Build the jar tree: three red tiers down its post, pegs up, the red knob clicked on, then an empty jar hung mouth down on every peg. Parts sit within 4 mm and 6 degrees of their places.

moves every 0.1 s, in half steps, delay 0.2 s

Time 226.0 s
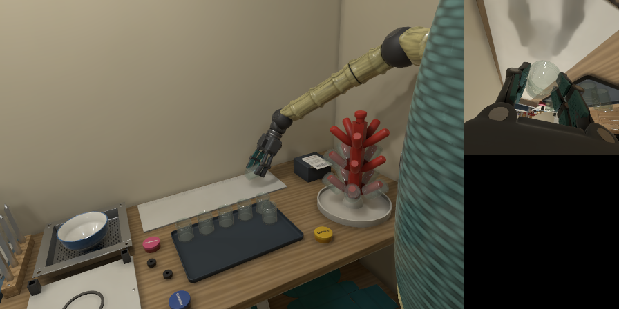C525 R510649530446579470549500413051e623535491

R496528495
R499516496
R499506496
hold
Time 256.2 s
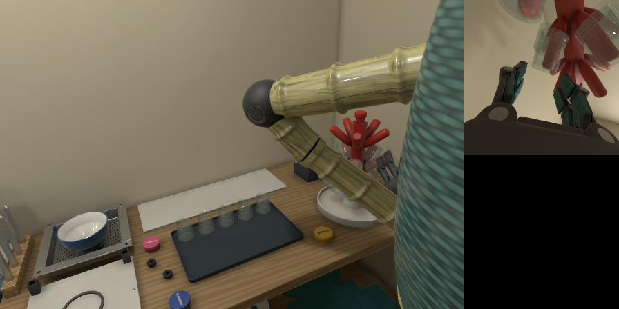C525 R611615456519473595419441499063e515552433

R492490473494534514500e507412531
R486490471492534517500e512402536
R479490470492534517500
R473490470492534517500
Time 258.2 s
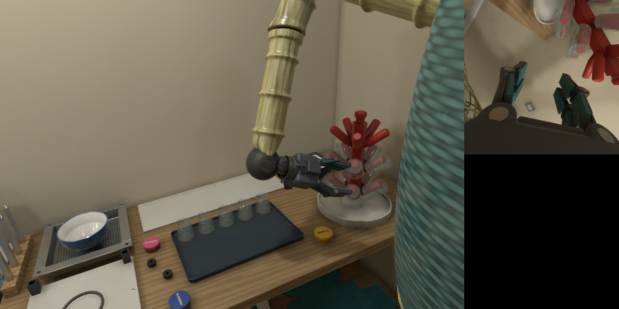C525 R562609432592537515516432571063e548480462

R414512541487530522500
R416514548487530522500
R418516556487530522500
R424518563487530522500e548538537
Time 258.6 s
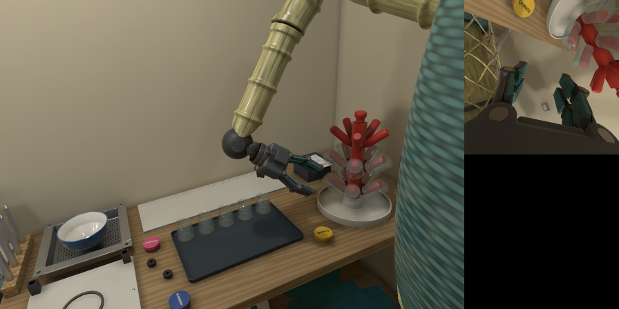C525 R541611439584553488546444569063e558482469

R428520570488530524500e548544537
R436524576488530524500e543550534
R440528581486528523500e540556530
R449532585486528523500e542562530
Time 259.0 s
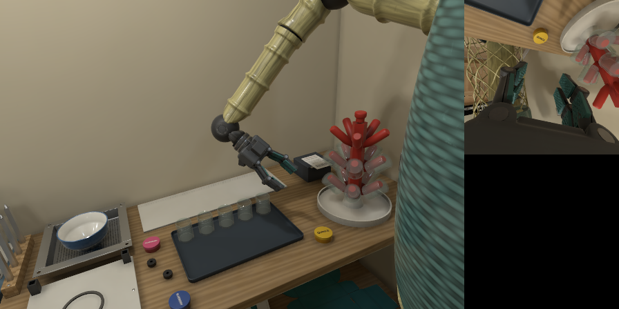C525 R525615453569563464569460561063e567490476

R458536587486528523500
R468542586486528523500
R476546579484528523500
R483550565483526521500
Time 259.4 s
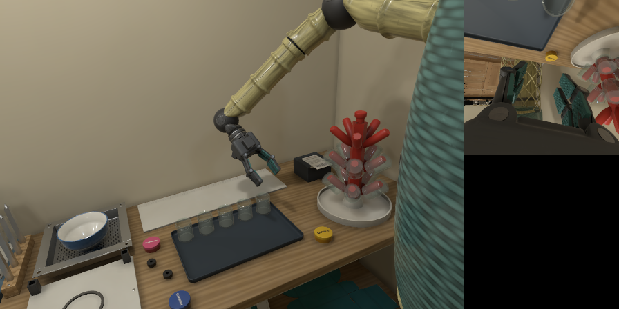C525 R514622471548567444585479548063e575503482

R491552550486524518500
R496542530489518513500
R497528513494510510500
R497514503497504505500
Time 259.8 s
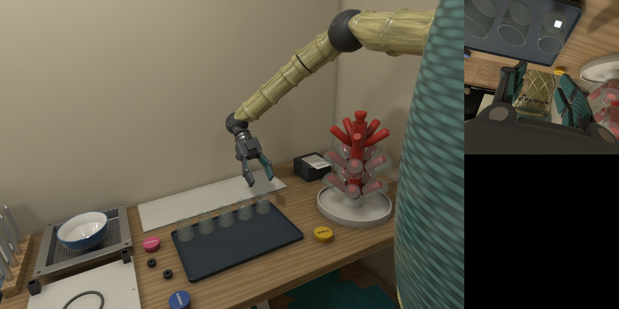C525 R511633484527565429594496533063e581519486

R500504500501502502500
R500500500
hold
R500502500
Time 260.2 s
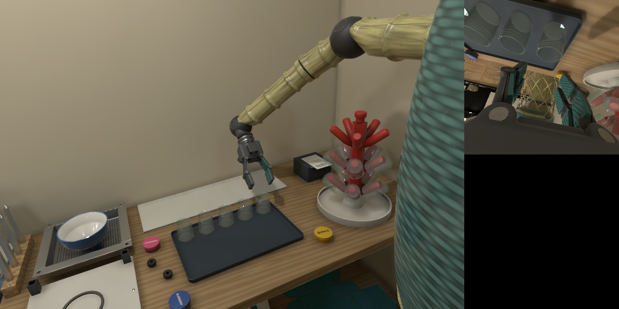C525 R511635485523564427595500530063e583524487

R500512500
R501526498
R501548498
R500566500
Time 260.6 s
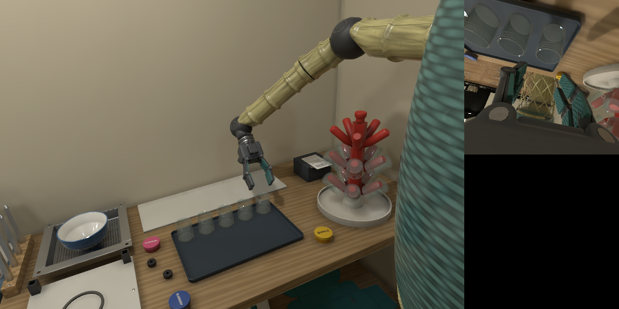C525 R511637485523565427595500530063e583524487

R500564500
R500554500
R499536498
R499520498
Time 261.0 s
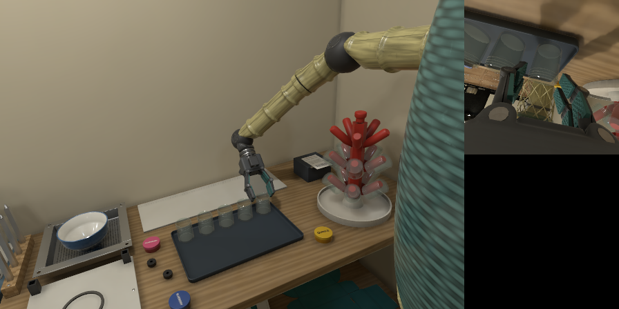C525 R511651485523564427595500530063e579534485

R500508500
R500502500500500500500
hold
hold
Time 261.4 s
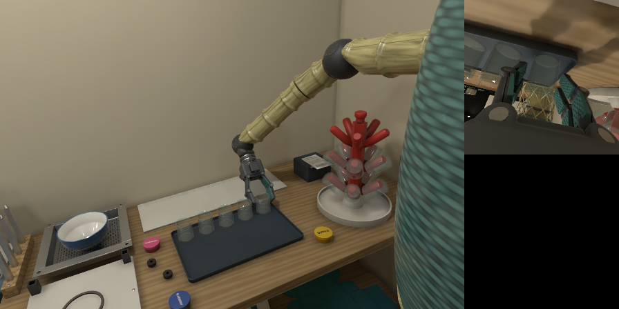C525 R511655485523564427595500530063e577538484

R499498498500500500479
hold
hold
hold
hold
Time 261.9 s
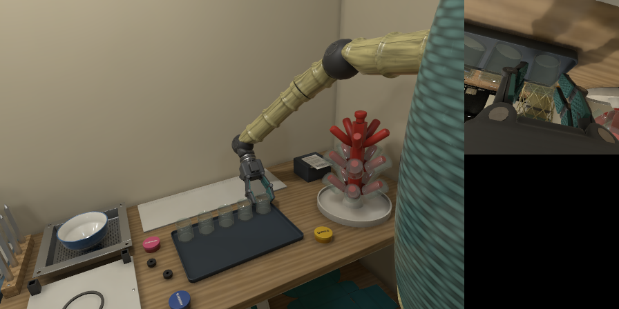C525 R511655485523564427595500530051e577538484

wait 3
R500488500
R500470500
R500444500
R499426498502500499500e528448513
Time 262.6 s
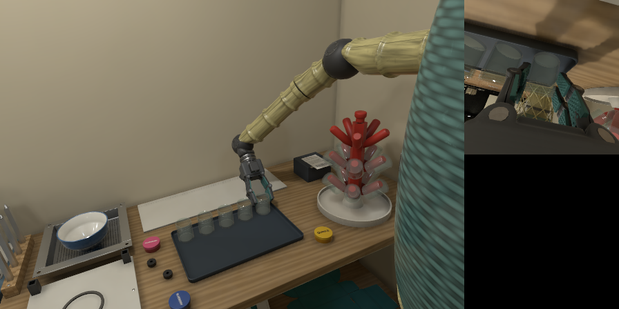C525 R511654485523564427595500530051e578537484

R496432501510502497500e524440510
R494452508519506495500
R486470516528506494500
R479482522532506495500
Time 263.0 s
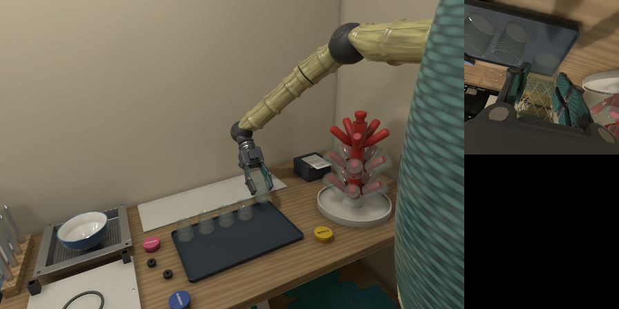C525 R511642485523566428595499530051e582526486

R474488526536508494500
R472490526536508494500
R470494527536508496500
R468498528537508498500
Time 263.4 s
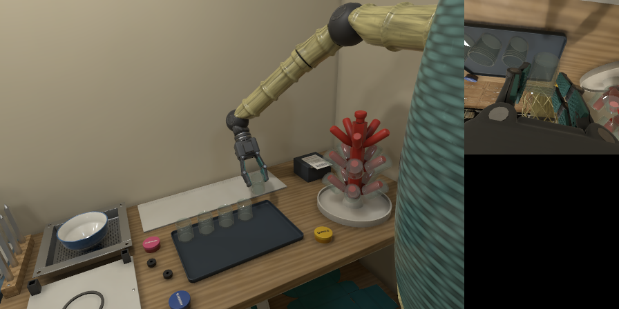C525 R507636490522581445597488522051e580513486

R468500528537508498500
R466500528535508499500
R466502526535508501500
R467504524535508501500
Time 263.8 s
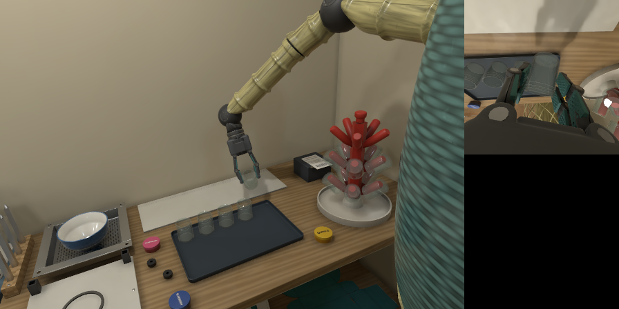C525 R500636497522592467597481512051e573504482

R467504522537510500500
R466504520537510500500
R466508518535508501500e439480461
R466508518536508502500e436484458
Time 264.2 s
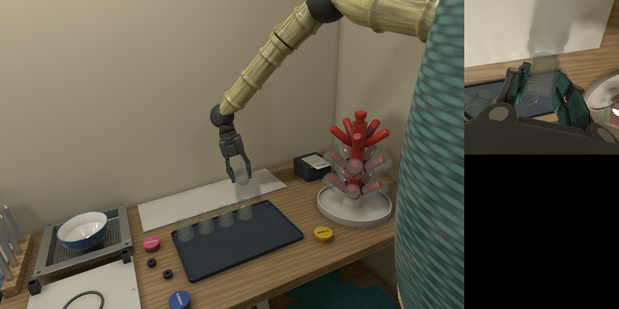C525 R493637502520598492598479499051e561496475

R467512515536510502500e425486448
R467512515536510502500e417490440
R466514514536510502500
R468516511536512502500
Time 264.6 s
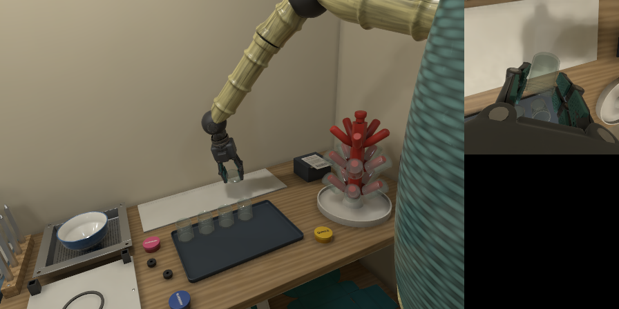C525 R486639507520597517598483487051e547492466

R471522508536512502500
R473526508536512502500
R478530504534512501500
R482532503530510502500
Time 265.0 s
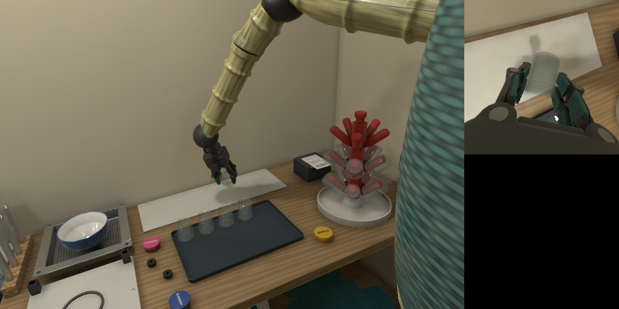C525 R478643510520590540596490475051e529494451

R490538501525508501500
R496542499519506501500
R499542498511504501500
R499538498
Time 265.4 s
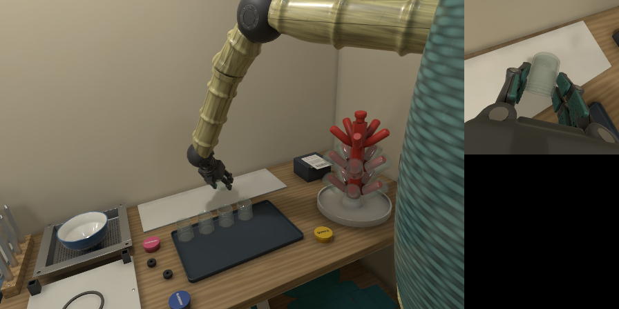C525 R475649511522580555594497467051e514504436

R500526500
R502516499
R500506500
hold
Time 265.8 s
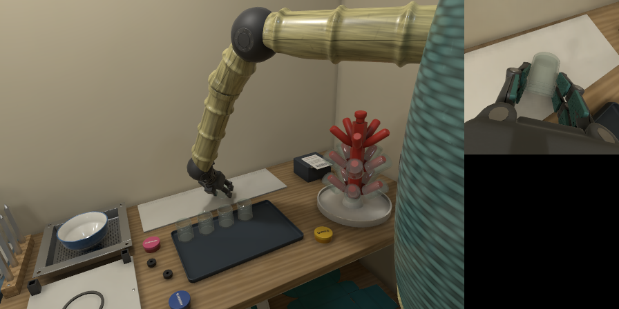C525 R474658511523577560593500464051e511513434

hold
R501506498500500500515
hold
hold
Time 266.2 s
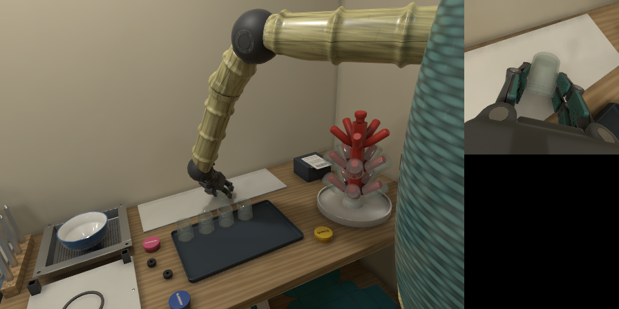C525 R474658511523576560593500464051e511513434

hold
R500496500498500501500
R501494502494500502500
R502494506487500506500
